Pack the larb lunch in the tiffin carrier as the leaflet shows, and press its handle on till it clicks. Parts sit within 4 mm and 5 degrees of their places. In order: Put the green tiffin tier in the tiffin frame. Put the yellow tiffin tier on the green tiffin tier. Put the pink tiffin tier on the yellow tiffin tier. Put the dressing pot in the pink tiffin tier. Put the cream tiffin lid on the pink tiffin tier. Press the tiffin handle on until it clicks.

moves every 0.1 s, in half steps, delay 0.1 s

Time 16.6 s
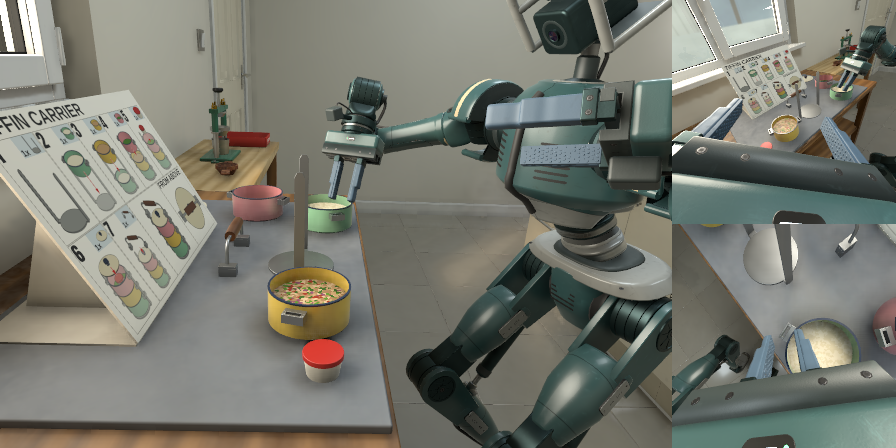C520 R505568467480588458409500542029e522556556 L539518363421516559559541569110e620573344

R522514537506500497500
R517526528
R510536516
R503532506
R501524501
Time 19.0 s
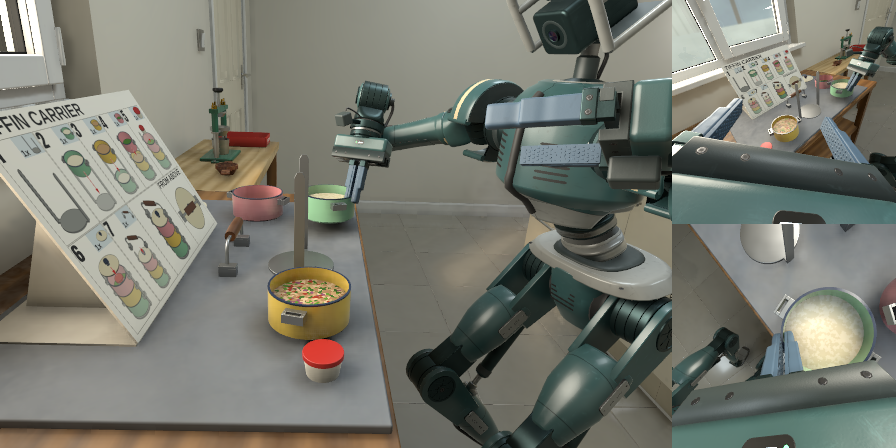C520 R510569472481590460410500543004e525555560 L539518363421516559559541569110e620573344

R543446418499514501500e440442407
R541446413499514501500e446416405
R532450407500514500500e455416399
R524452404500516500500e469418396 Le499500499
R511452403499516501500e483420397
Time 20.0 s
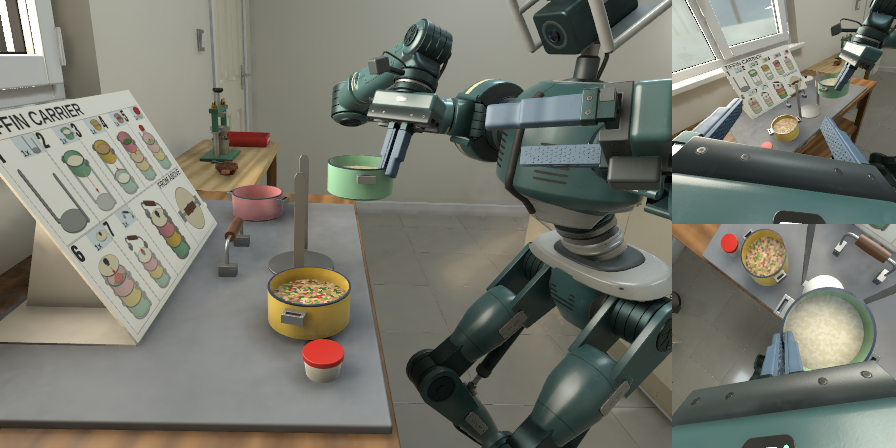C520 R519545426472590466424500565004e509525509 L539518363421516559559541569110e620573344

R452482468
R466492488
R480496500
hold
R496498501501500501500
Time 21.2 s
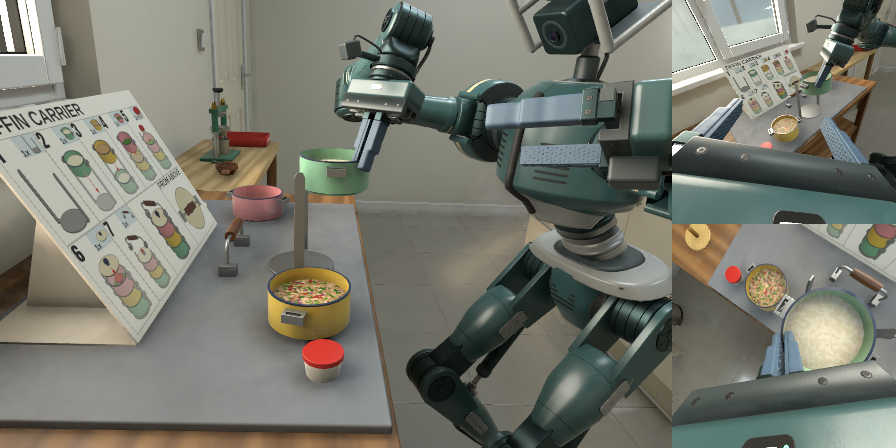C520 R508541418470590467426500568004e510522503 L539518363421516559559541569110e620573344

R442486512
R446492511
R463498508
R482502504
R493506501
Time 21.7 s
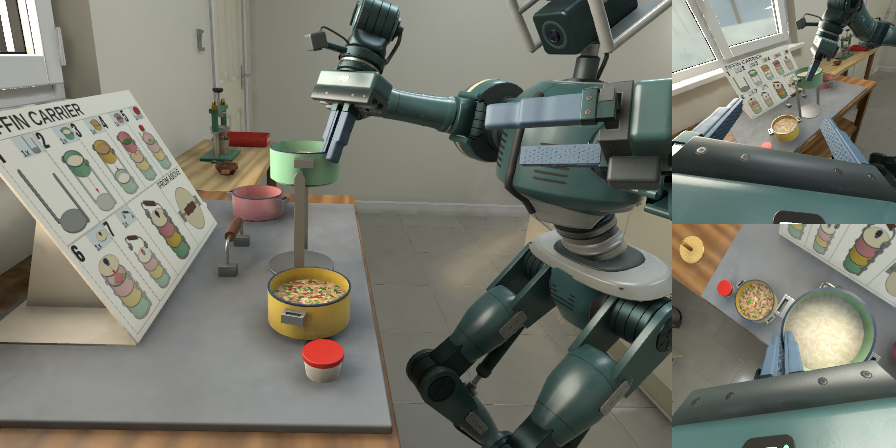C520 R497539420471590467426501568004e510521506 L538518363421516559559541569110e620573344

R500516500
R503522500
R501516501
hold
hold
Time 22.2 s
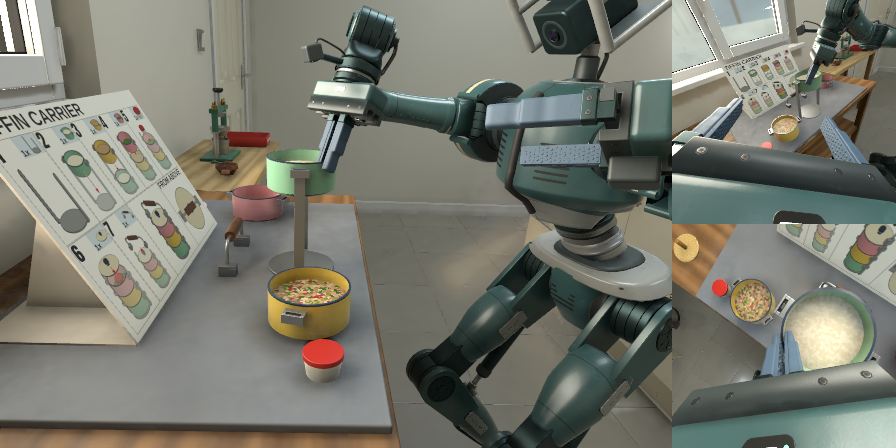C520 R496543420470590467426500568004e510524507 L538518363421516559559541569110e620573344

hold
R500508500
R500522500
R500546500
R500564500501500501500
R500578500
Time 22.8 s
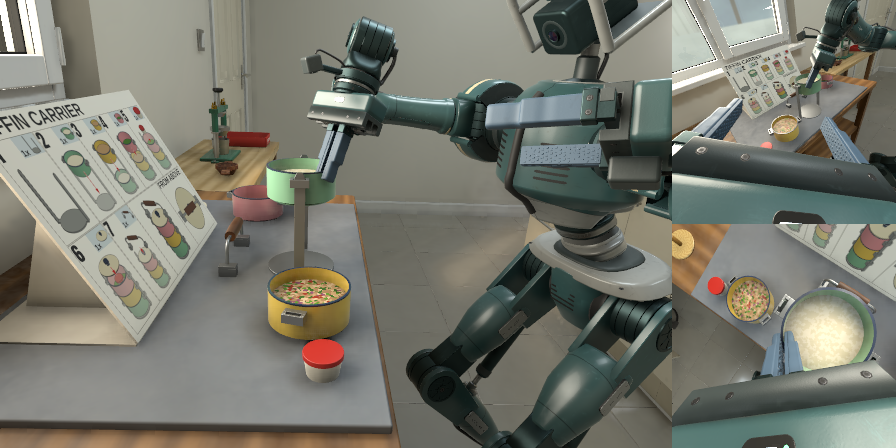C520 R496548420470590467426500568004e509526508 L539518363421516559559541569110e620573344

R500580500
R499580501
R499574501
R500558500
R500540500
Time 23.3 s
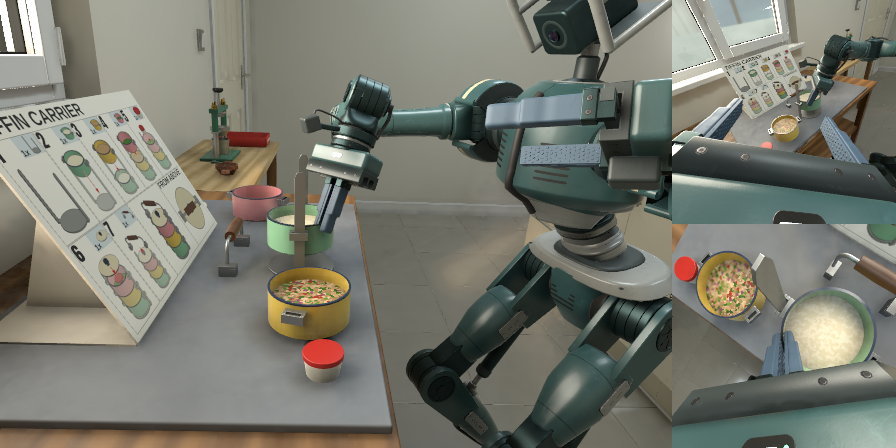C520 R496568420470590467426500568004e509538511 L539518363421516559559541569110e620573344

R501526501
R499518501500502500518
hold
hold
R501500501
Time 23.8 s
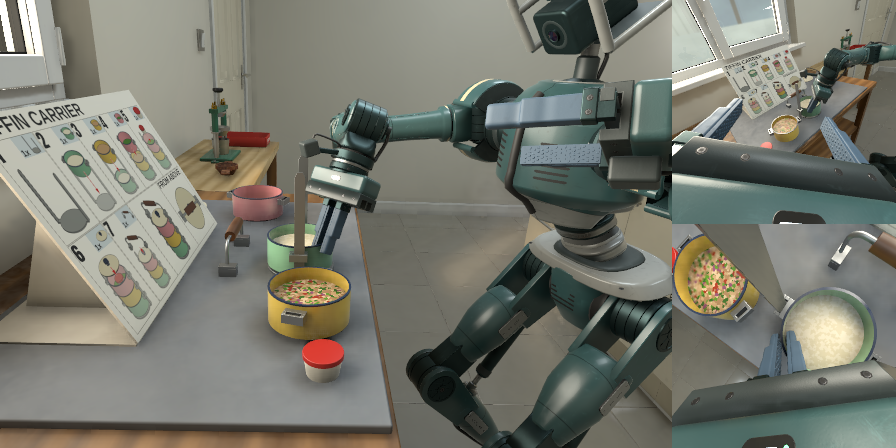C520 R496575420470590467427501568014e509541512 L539518363421516559559541569110e620573344

hold
hold
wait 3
R500488500 L496504501500496497497
R500472500 L489508503501492493489
R501444499 L477516505503486489500
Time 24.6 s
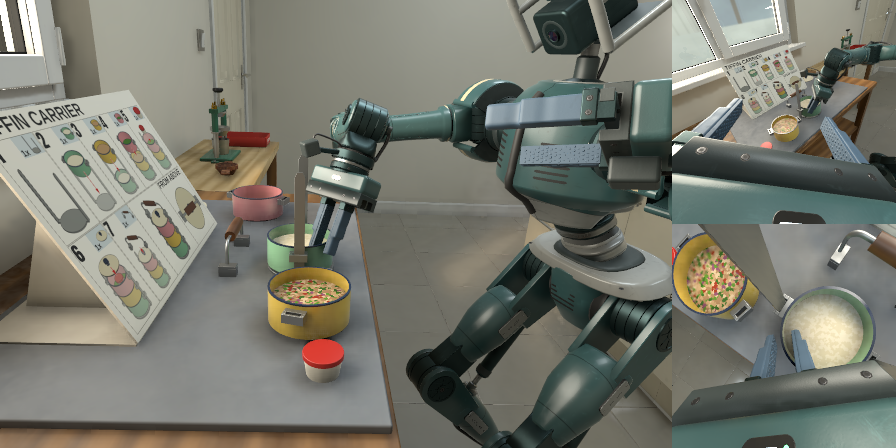C520 R496575420470590468427500568022e509541512 L538518363420517558559540570108e620573344

R500422500 L466524508504480484490
R497402506500504500500 L459530509506474480500
R491396514500510500500 L456532509507472476489
R480402528500520500500 L456532509506470475500
R470414543500530500500 L456534509505470476489
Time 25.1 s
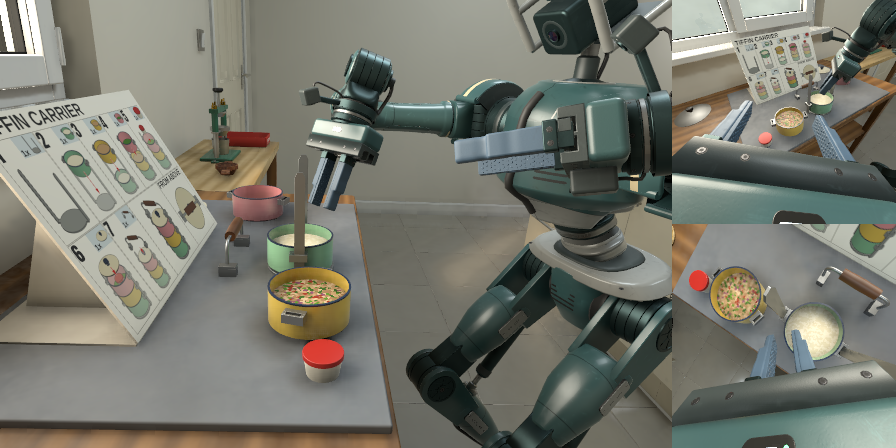C520 R495554421469590469429500571022e509530510 L529525365414527543550528582080e622570342

R463428553500536500500 L456536509506470477500
R461442558500538500503 L457534511507470476489
R460452562501538501500e505456531 L459534509507470476500
R455458566501538501500e508452537 L460534511507470476488
R454462567500538500500e511450540 L460536511507470476500
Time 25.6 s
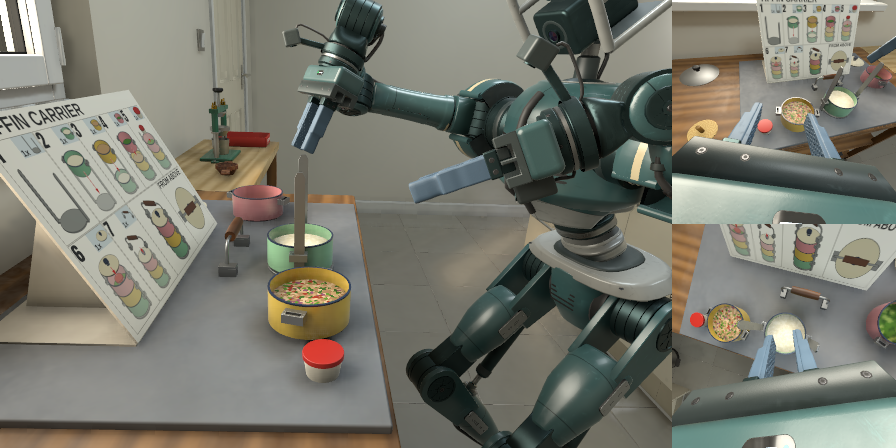C520 R485536435461590480454500589025e510518514 L518534367413545522531514594060e616562339

R454470567500538500500e511460537 L460538511507470476488
R454472570499538501500e514460540 L462538509506472477500
R454476573501538501500e514468534 L463538511505472476490
R454478573501538501500e512474530 L463536511506470475500
R452482572500538500503e514472528 L463536511507470476500
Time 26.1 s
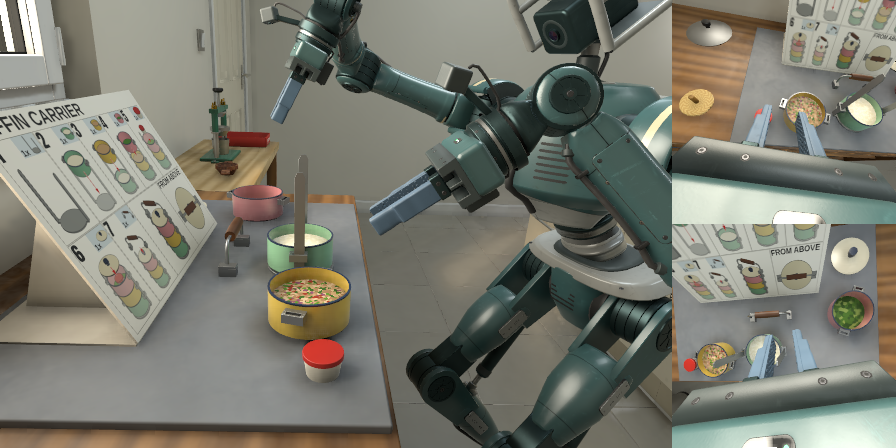C520 R473528453455589495487499599025e513508524 L508543370421562503508504600030e600561342

R452486574500538500500 L466538511506470477500
R454490573500538500500 L467542512505472476500
R452496574501538501500 L467542512506472475500
R452500574501538501500 L472542511507470476500e450486529
R454504573501538501500 L476542510504472479500e463480519
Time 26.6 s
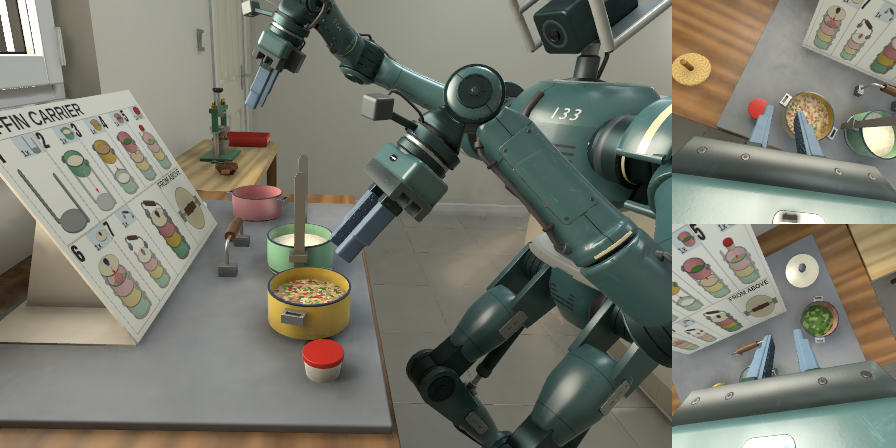C520 R461525472456589510522499598028e515504530 L498554373438578488481500598030e583558350

R454508573500538500500 L482540507504476482500e473478512
R457518573500538500500 L489534506504484487500e484486507
R457526570501538501500 L494528503503490492500e494488500
R461536566501538501500 L497516500e501492496
R464544560500538503500 L499506499e503492494
